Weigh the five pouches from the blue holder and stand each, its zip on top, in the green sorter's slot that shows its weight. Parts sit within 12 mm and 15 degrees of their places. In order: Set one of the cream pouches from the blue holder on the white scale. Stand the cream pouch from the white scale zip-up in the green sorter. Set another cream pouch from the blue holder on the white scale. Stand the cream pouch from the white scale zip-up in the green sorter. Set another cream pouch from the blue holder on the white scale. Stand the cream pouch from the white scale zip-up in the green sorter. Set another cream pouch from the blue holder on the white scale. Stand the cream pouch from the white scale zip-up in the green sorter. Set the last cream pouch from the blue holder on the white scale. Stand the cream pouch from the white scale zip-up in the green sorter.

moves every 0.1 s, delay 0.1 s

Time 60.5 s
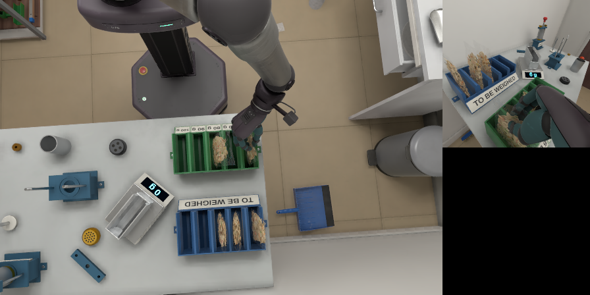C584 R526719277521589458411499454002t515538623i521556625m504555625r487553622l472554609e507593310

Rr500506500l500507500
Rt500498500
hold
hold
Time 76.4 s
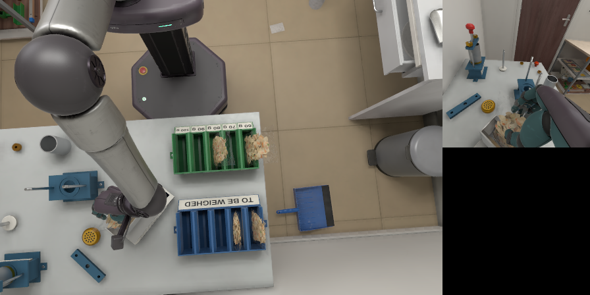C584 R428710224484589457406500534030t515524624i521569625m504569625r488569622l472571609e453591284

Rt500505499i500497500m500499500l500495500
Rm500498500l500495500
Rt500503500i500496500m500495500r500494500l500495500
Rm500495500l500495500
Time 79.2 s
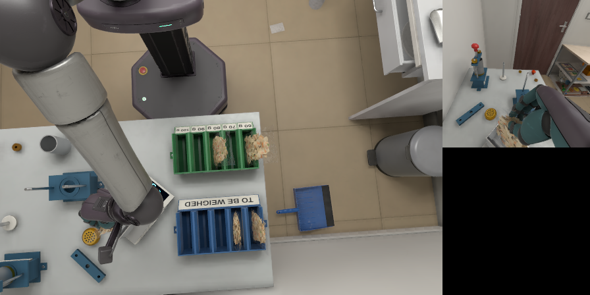C584 R431686223484589456406500534002t515538624i521556625m504555625r488552622l473553609e451575294

hold
Rm500498500
Rr500499500
R499499501
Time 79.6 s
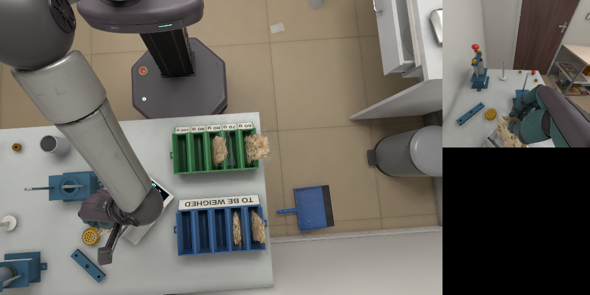C584 R431685223484589456406500534002t515538624i521556625m504555625r488551622l473553609e451574294

R500498502i499497499r500498500l500499500
R502495504500499500500
R506491508500497500500
R512488513500494500500e508486512
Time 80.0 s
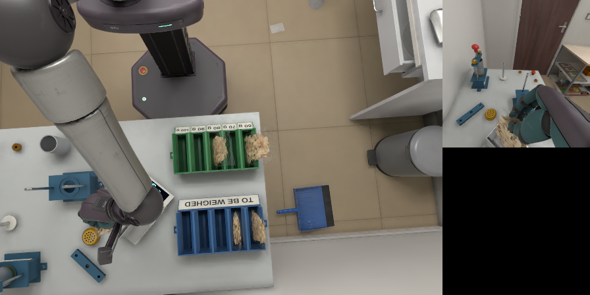C584 R431685223484589456406500534002t515538624i521556625m504555625r487550622l473552609e451574294

R518488520500491500500
R526490527500487500500
R533493535500483500500
R540496541500480500500
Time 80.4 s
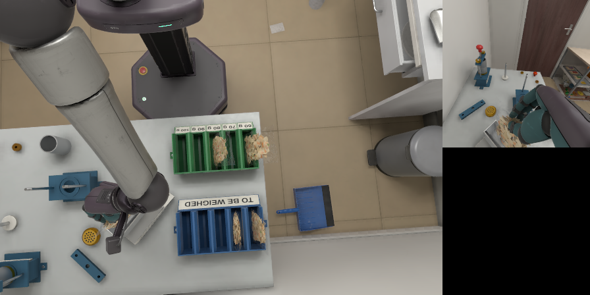C584 R435682227487589455404500528002t515538624i520555625m504555625r487550622l473552609e453569299

R546498547500477500500
R549499550500475500500
R550499551500474500500
R551500552500474499500
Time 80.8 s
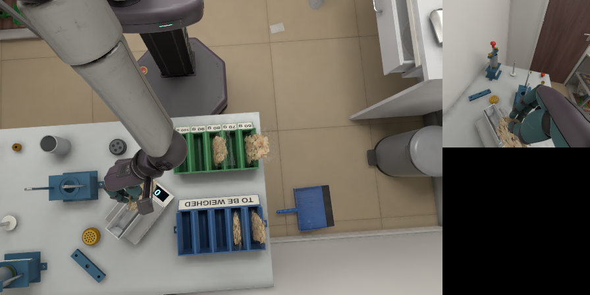C584 R450681242498588453400499503002t515538624i520555625m504555625r487550622l473552609e458561307

R550500551500475499500
R548502549501476500500
R545506546501477500500
R540515541500479500500
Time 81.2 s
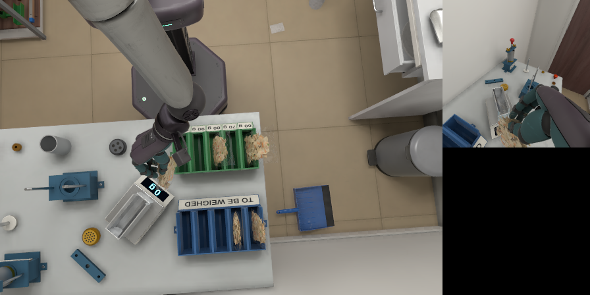C584 R467681257511588455403500475002t515538624i520555625m504555625r487550622l473552609e463556315

R534523535500482499500
R526529528500486499500
R519529521500490499500
R512522514
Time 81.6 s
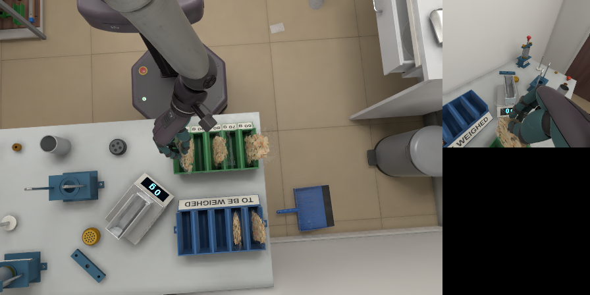C584 R479687269520589458410500456002t515538624i520555625m504554625r487550622l473552609e470559314

R506514508500496500500
hold
hold
hold
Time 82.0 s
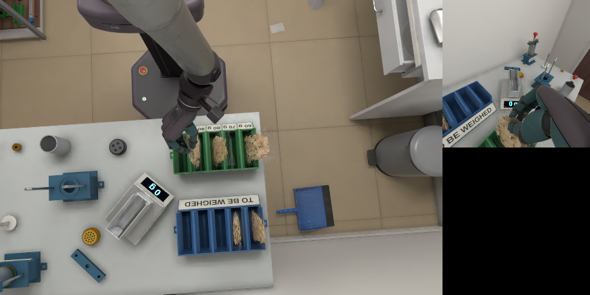C584 R483693272523589459413500451002t515538624i520555625m504554625r487550622l473552609e475564310

hold
hold
hold
hold
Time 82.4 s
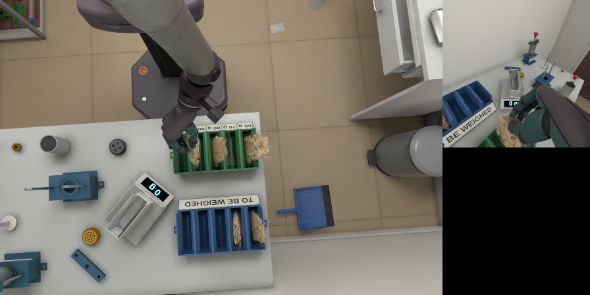C584 R483693272523589460413500450002t515538624i520555625m504554625r487550622l473552609e475564310

R499500502
R499503503500499500500
R499509504500498500500
R499515504500497500500
